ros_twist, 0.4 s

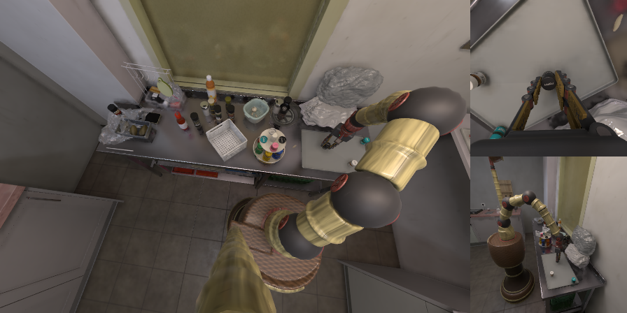R 589 -232 47, -1 0 -100, 40 92 0, 31. Base. Camera 33 204 928, 34 10 -93, 27 -96 0

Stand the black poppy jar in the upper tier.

twist: {linear: {x: -0.026, y: 0.072, z: 0.080}, angular: {x: 0.00, y: 0.00, z: -0.04}}
gripper: {position: 0.026}
cmd_vel: {linear: {x: 0.000, y: 0.000}, angular: {z: 0.000}}
